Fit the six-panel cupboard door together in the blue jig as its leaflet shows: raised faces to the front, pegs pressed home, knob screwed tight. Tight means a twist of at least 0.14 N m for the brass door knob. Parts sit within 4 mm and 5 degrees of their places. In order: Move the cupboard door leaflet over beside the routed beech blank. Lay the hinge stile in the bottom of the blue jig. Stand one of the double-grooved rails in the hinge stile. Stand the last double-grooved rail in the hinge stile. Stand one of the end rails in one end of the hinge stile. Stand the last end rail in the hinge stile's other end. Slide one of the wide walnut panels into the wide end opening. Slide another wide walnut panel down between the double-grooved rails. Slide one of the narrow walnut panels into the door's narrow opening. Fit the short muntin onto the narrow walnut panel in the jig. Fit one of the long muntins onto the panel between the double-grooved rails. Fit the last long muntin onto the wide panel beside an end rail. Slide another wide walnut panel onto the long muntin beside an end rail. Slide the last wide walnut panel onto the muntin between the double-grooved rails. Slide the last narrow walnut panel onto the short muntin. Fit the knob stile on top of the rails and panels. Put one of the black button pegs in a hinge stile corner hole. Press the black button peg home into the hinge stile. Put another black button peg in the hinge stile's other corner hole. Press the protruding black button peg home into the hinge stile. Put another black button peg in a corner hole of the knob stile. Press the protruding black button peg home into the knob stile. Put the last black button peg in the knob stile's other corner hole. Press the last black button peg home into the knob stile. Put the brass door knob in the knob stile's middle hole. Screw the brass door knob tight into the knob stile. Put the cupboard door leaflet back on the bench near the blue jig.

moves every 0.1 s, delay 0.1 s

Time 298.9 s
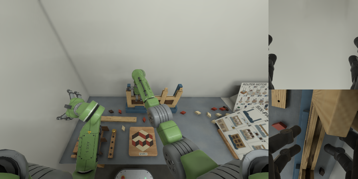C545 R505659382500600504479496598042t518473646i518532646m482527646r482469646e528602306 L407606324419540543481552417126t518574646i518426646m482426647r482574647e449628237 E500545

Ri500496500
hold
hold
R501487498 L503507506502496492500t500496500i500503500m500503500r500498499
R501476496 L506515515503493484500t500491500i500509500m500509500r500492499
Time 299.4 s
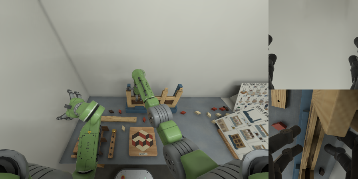C545 R505659382500600504479496598039t518473646i518528646m482527646r482473646e528602306 L408606324420541543482552417126t518573646i518426646m482426647r482574647e449628237 E500545

R501474488 L508518522504490477500t500488500i500512500m500512500r500489500
R501480476 L510520526504489473500t500490500i500512500m500511500r500488500
R500488462 L510518528503490470500t500493500i500511500m500511500r500488500
R502493452500500498500 L511515528502491469500t500495500i500512500m500511500r500489500e495480543
R512495452505499491500e505522456 L511509528501493469500t500495500i500512500m500511500r500489500e492479544
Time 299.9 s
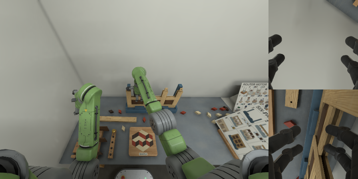C545 R505649370499600505479495598039t518473646i518528646m482527646r482473646e530601297 L412618337439572533523556420100t518559647i518443647m482443647r482557647e450622254 E500545

R525495458510499484500 L512504529499495471500t500494500i500512500m500511500r500488500
R536495465511499481500 L513502526497500473500t500493500i500512500m500511500r500488500e487471533
R542493470511499481500 L514504520495505475500t500492500i500512500m500512500r500488500
R546493472511499482500 L515515508492511479500t500491500i500512500m500512500r500488500
R547493472511499483500e508512478 L516528495490516483500t500491500i500512500m500512500r500488500e492496500
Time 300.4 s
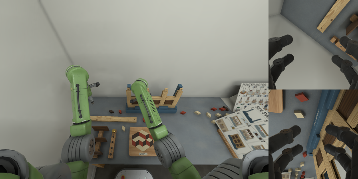C545 R522646352526593525473483595039t518473646i518528646m482527646r482473646e534614273 L420623351479595525547532418072t518548647i518461647m482459647r482540647e444609273 E500545

R547494472511500482500 L514539484491517489500t500491500i500511500m500512500r500489500
R547494471512499482500 L511545478492516494500t500491500i500505500m500505500r500495500
R548494471512499482500 L508548475494514497500t500488500i500504500m500505500r500496500
R548494471512500482500 L507549474495513499500t500492500i500501500m500501500r500499500
R547494471512500481500 L506549475495512500500t500494499i500512497m500513497r500487497
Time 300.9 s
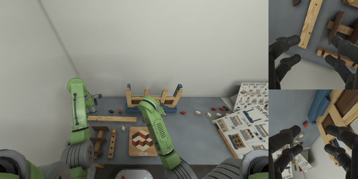C545 R547641339551575543465472589039t518473646i518528646m482527646r482473646e544626251 L426645342499599513525513404045t518533647i518472647m482471647r482529647e443614267 E500545

R546494472512499480500 L505548477495511500500t500498500i500501500m500502500r500498500
R546494472512499481500 L504549477496510500500t500496499i500504499m500504499r500496499
R545494472512499482500 L504548477496510501500t500497500i500495501m500495501r500505501
R539494474510500484500 L503542481497509501500
R531495479508500487500 L502533485497508501500
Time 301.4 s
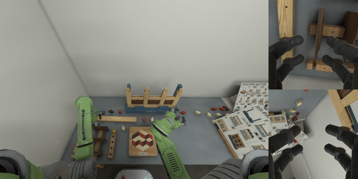C545 R571637325568545557453466582039t518473646i518528646m482527646r482473646e556631224 L428671330500600505505505400036t518527646i518475646m482475646r482525646e446629256 E500545

R518497488 L501519491
R506499495502500497500 L500506497
hold
R500500500
hold
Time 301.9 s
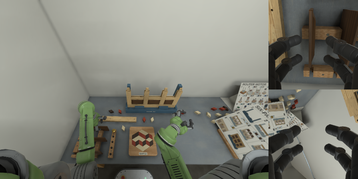C545 R578636321572535560450466580039t518473646i518528646m482527646r482473646e558629213 L429678327499600503500503400038t518527646i518473646m482473647r482527646e447633252 E500545

hold
L499508500
L498517502500501500500
L498522502
L499521501
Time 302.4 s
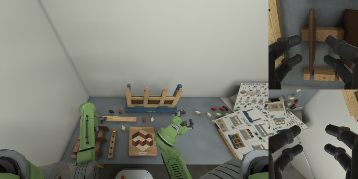C545 R578636322572535560451466580039t518473646i518528646m482527646r482473646e558629213 L428682328499600503499503400038t518527646i518473646m482473647r482527646e446634253 E500545

L500520500
L500519500
L500516500
L500512499
hold
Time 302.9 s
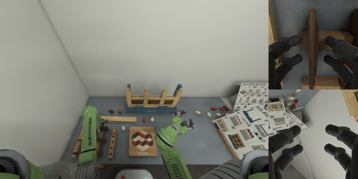C545 R578636321572535560451466580039t518473646i518528646m482527646r482473646e558629213 L428693328499600503499503400038t518527646i518473646m482473647r482527646e446638252 E500545

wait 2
L500500499
Lt500498500i500502500m500503500r500498500
Lt500496500i500504500m500505500r500495500
Lt500496500i500504500
Lt500496500i500504500m500505500r500495500
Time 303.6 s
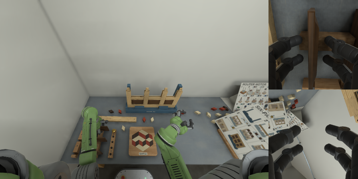C545 R578636321572535560451466580039t518473646i518528646m482527646r482473646e558629213 L428694328499600503499503400033t518524646i518475646m482476647r482524646e447638252 E500545

Lt500496500i500504500m500505500r500495500
Lt500496500i500504500m500505500r500495500
Lt500496500i500504500m500505500r500495500
Lt500496500i500504500m500505500r500495500
Lt500496500i500504500m500505500r500495500
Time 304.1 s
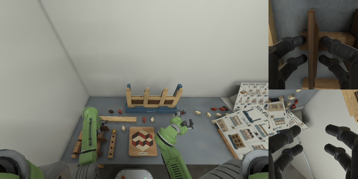C545 R578636321572535560451466580039t518473646i518528646m482527646r482473646e558629213 L428694328499600503499503400021t518518646i518481646m482483647r482517646e447638252 E500545

Lt500496500i500504500m500505500r500495500
Lt500496500i500504500m500505500r500495500
Lt500496500i500504500m500505500r500495500
Lt500496501i500504501m500500499r500501500
Lt501500500i500501500m500503499r500498499
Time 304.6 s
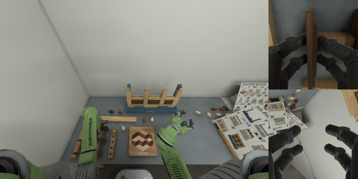C545 R578636321572535560451466580039t518473646i518528646m482527646r482473646e558629213 L428693328499600503499503400011t518513647i518486647m482487648r482513647e447638252 E500545

Lt500495497i500509496m500512495r500489495
L500500500t500489494i500518491m500520491r500480491
Lt500484492i500522489m500524488r500475488
Lt500485493
hold
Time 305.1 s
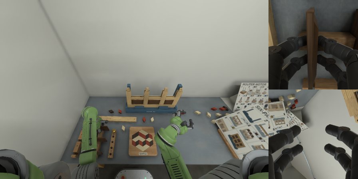C545 R578636321572535560451466580039t518473646i518528646m482527646r482473646e558629213 L428694328499600503499503400008t519511646i518488646m482488646r482512646e447638252 E500545

hold
L500489499
L500478499
L501472499
L502471499
L507468506502499501500
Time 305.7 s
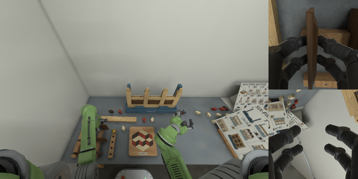C545 R578636321572535560451466580039t518473646i518528646m482527646r482473646e558629213 L428686328499600503499503400007t519511646i518488646m482488646r482511646e447636252 E500545

L513468514503498502500
L521469523504497502500
L527472529504498502500
L530472531504498502500
L531472530505498501500e506490524
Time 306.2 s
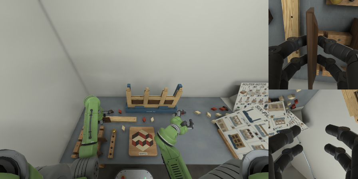C545 R578636322572535560451466580039t518473646i518528646m482527646r482473646e558629213 L436670337496600509502509400007t519511646i518488646m482488646r482511646e447630259 E500545

L532471528505499501500e508490524
L533470525505500501500
L534469523505499500500
L534469522504499500500
L534468520504500500500
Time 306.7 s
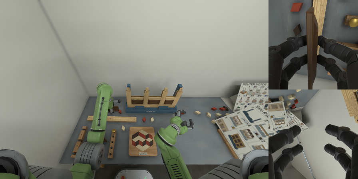C545 R578636321572535560451466580039t518473646i518528646m482527646r482473646e558629213 L453655352493598516505517402007t519511646i518488646m482488646r482511646e452623271 E500545

L535467518505500499500
L536467516505500499500
L536467514505500499500
L537467512506500499500
L538467511506500499500e519484514
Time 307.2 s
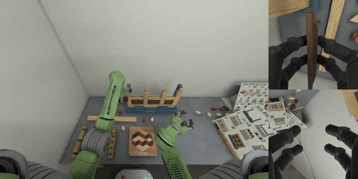C545 R578636321572535560451466580039t518473646i518528646m482527646r482473646e558629213 L472638363493597524505524403007t519511646i518488646m482488646r482511646e459612281 E500545

L538468510505500499500e520484514
L538469509505501499500e520484513
L539470508506501498500
L539472507507501498500
L535478506508501498500
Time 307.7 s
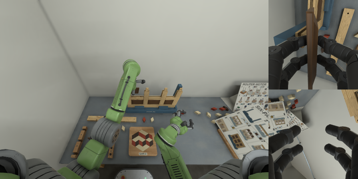C545 R578636321572535560451466580039t518473646i518528646m482527646r482473646e558629213 L493622369494594533505533406007t519511646i518488646m482488646r482511646e470603288 E500545

L528484505508502497500
L515492503506502498500
hold
L498499499
hold
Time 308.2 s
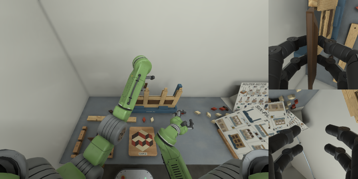C545 R578636321572535560451466580039t518473646i518528646m482527646r482473646e558629213 L505615372497590543504543410007t519511646i518488646m482488646r482511646e475601289 E500545

hold
hold
hold
L498499498
hold
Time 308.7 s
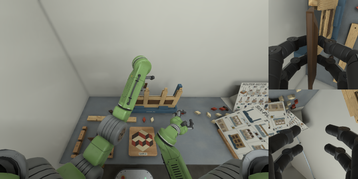C545 R578636321572535560451466580039t518473646i518528646m482527646r482473646e558629213 L505615372498590543504543410007t519511646i518488646m482488646r482511646e475601289 E500545

hold
hold
L499505502501500500500
R499499499 L499511504502500500500
L500510504
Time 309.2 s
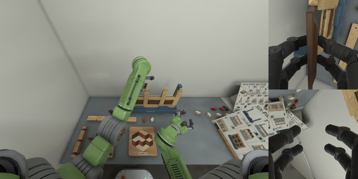C545 R578636321572535560451466580039t518473646i518528646m482527646r482473646e558629213 L505617373498590543504543410007t519511646i518488646m482488646r482511646e475602289 E500545

L501505502501501500500
L500503501501502500500
L499505500501503500500
L498506501500503500500
L498507502500503500500
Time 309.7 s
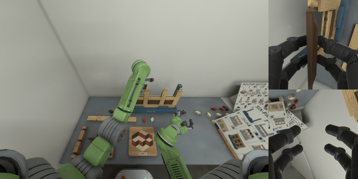C545 R578636321572535560451466580039t518473646i518528646m482527646r482473646e558629213 L505620375499589545501545411007t519511646i518488646m482488646r482511646e475605289 E500545

L498507503
L498507502500501500500
L498505500
L498505498
L499503498498500500500
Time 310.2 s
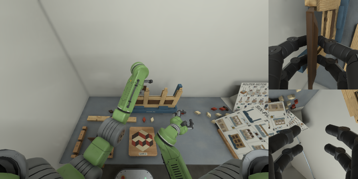C545 R578636321572535560451466580039t518473646i518528646m482527646r482473646e558629213 L505624376500590544499544410007t519511646i518488646m482488646r482511646e474607289 E500545

L499501499495500500500
L499500502492500500500
L499500505489500500500
L499499507487500500500
L500498508486500500500
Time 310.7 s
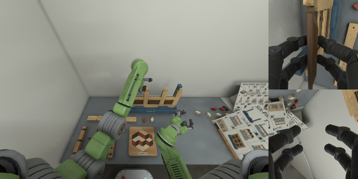C545 R578636321572535560451466580039t518473646i518528646m482527646r482473646e558629213 L504625377499595532499532405007t519511646i518488646m482488646r482511646e475602294 E500545

L499499508485500499500
L499500507486500499500
L499501506487500500500
L499501505489500500500
L499499503
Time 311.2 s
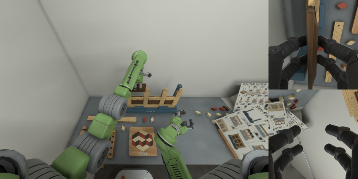C545 R578636321572535560451466580039t518473646i518528646m482527646r482473646e558629212 L505626381499600506499506400007t519511646i518488646m482488646r482511646e476584307 E500545

L498499500499500499500
hold
hold
hold
Re499500501 L500512499e501511501
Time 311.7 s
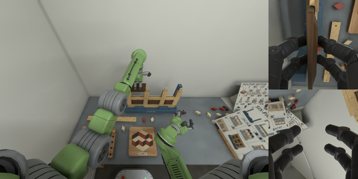C545 R578636321572535560451466580039t518473646i518528646m482527646r482473646e558629213 L504626381500600503499503400007t519511646i518488646m482488646r482511646e476580310 E500545

Re499499501 L500525499500500501500e501520501
L499532499
L499529499500500501500t499486493i501521489m501523489r501477489
L499522498
L499515498
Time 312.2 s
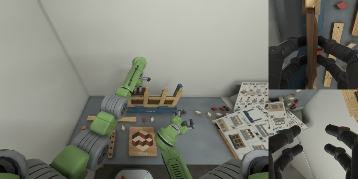C545 R578635321572535560451466580039t518473646i518528646m482527646r482473646e558628212 L505639381499600502499502400007t518511646i518488646m482488646r482511646e477588309 E500545

L499510498
L499508499
L499505499
hold
hold
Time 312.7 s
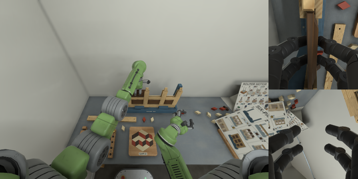C545 R578635321572535560451466580039t518473646i518528646m482527646r482473646e558628213 L505644382499600502499502400007t518511646i518488646m482488646r482511646e477591309 E500545

Lt500493497i501511495m501512495r501488495
Lt500501500i500501500m500501500r500499500
Li500499500m500499500r500501500
Lt500501500i500499500m500499500r500501500
Lt500502500i500498500m500498500r500502500
Lt500503500i500498500m500498500r500502500
Lt500509500i500491500m500490500r500510500
Li500492501m500491500r500509500
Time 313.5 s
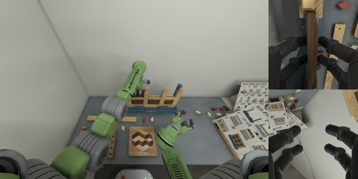C545 R578635321572535560451466580039t518473646i518528646m482527646r482473646e558628212 L505644382499600502499502400015t518515646i518485646m482485647r482515647e477592309 E500545

Lm500493500r500507500
hold
Li500499500
Lt500500501
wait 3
R493506501499498502500 L499487498
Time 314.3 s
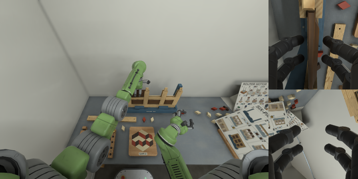C545 R578635321572535560451466580039t518473646i518528646m482527646r482473646e558628212 L505644382499600502499502400029t518523647i518477647m482477647r482523647e476592309 E500545

R486513503498497505500 L499474497
R480519505497495508500 L500467493
R476522506496493511500 L500470485
R472524506495492513500 L499479471
R471524506494491514500 L498489459500500500500e494511470
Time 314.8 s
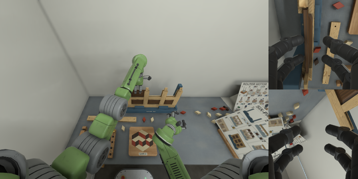C545 R569645324561547563449463578039t518473646i518528646m482527646r482473646e559629214 L505631377499600503499503400029t518523647i518477647m482477647r482523647e476586307 E500545

R469522505494490515500 L496493457504503497500
R467520503494490516500 L493492462508505494500
R466518501493489517500 L487485471513509492500
R465517500493489517500 L480476478518512490500
R464514497493489518500 L474470483521513490500
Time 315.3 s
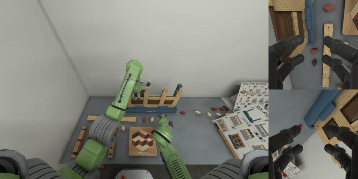C545 R551657327533569565446457573039t518473646i518528646m482527646r482473646e558628216 L501625360509598520490520403029t518523647i518477647m482477647r482523647e469597287 E500545

R463510495492488518500 L471467484522513491500
R463506492493488518500 L470464485523513492500
R463504490493489517500 L470463484524514493500
R463501488493490516500 L470463484527514495500
R464499487493490516500 L469463484529514497500
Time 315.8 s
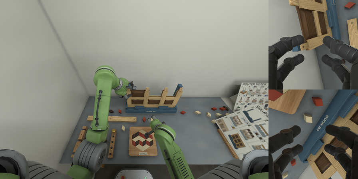C545 R531662323497582558447450568039t518473646i518528646m482527646r482473646e557627216 L487606353533578553475562425029t518523647i518477647m482477647r482523647e456611269 E500545

R465496486494490515500 L470464484529514498500
R465495485494491514500e499497499 L472466484530513499500e485533491
R465494484495492514500e500497501 L473467484531512501500e486533494
R468494485495492512500 L474468485530511502500
R473493487496494510500 L476471486526509502500
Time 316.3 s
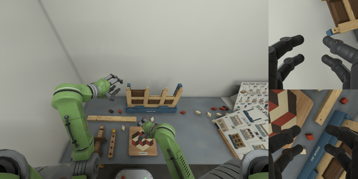C545 R511660316468582546450444566039t518473646i518528646m482527646r482473646e557625216 L473586346549541577464590475029t518523647i518477647m482477647r482523647e448627260 E500545

R478494489497496507500 L480476488521507502500
R488497493498497504500 L489485493512504502500
L497495497505501501500
hold
L501500500
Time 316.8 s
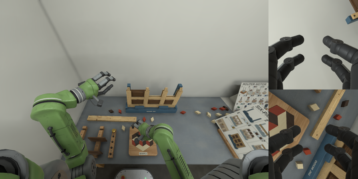C545 R504658312458581541451442565039t518473646i518528646m482527646r482473646e558625217 L467578342555522581460592502029t518523647i518477647m482477647r482523647e444631257 E500545

hold
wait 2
L501500500
L501500500
hold
hold
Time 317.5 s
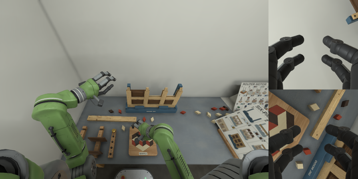C545 R504658312458581541451442565039t518473646i518528646m482527646r482473646e558625217 L467578342555522581460592502029t518523647i518477647m482477647r482523647e444632257 E500545

B498504500
B493515500
B486530500
R494498497 L493499495500500499500 B481539500
L488499494 B480540500
